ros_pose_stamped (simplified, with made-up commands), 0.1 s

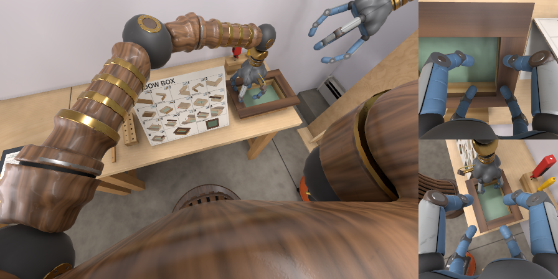R 533 -570 354, 18 64 -75, 51 -71 -48, 87, tips 0 -53 178, 54 0 179, 0 53 178, -53 0 179. L 592 -349 102, 0 3 -100, -72 69 2, 86, tips 0 53 178, 52 0 178, 0 -53 178, -53 1 178. Base. Camera 92 -20 744, 41 -11 -91, -26 -97 0
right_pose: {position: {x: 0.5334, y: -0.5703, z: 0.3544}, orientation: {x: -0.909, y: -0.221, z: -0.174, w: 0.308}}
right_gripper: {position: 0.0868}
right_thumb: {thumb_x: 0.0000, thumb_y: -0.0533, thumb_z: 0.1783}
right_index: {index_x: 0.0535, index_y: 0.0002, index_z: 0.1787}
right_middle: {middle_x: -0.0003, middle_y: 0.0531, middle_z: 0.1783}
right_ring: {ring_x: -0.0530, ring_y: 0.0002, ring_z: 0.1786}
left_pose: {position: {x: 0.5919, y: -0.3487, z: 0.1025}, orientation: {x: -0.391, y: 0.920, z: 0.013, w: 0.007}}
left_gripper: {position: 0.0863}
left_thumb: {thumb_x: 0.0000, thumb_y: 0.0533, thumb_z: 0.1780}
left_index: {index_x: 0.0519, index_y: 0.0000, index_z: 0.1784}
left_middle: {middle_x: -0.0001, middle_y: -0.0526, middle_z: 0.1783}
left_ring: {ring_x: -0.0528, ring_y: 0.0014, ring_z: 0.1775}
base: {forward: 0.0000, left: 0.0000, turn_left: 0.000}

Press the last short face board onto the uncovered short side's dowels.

right_pose: {position: {x: 0.5345, y: -0.5708, z: 0.3538}, orientation: {x: -0.909, y: -0.220, z: -0.173, w: 0.309}}
right_gripper: {position: 0.0867}
right_thumb: {thumb_x: 0.0000, thumb_y: -0.0531, thumb_z: 0.1783}
right_index: {index_x: 0.0535, index_y: 0.0003, index_z: 0.1788}
right_middle: {middle_x: -0.0010, middle_y: 0.0529, middle_z: 0.1782}
right_ring: {ring_x: -0.0531, ring_y: 0.0001, ring_z: 0.1785}
left_pose: {position: {x: 0.5907, y: -0.3534, z: 0.0827}, orientation: {x: -0.392, y: 0.920, z: 0.004, w: 0.002}}
left_gripper: {position: 0.0597}
left_thumb: {thumb_x: 0.0000, thumb_y: 0.0403, thumb_z: 0.1750}
left_index: {index_x: 0.0339, index_y: 0.0000, index_z: 0.1734}
left_middle: {middle_x: -0.0001, middle_y: -0.0356, middle_z: 0.1733}
left_ring: {ring_x: -0.0348, ring_y: 0.0004, ring_z: 0.1735}
base: {forward: -0.0001, left: 0.0000, turn_left: 0.000}
